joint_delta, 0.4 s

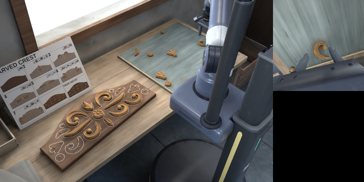R joints 50 67 58 0 55 -138, 430 -445 70, 0 1 -100, 100 -5 0, 70. Torso joints 572. Base. Camera -441 917 1136, 53 -48 -70, -67 -74 0

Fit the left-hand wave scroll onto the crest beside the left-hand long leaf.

R505516476499504496500 B500500500
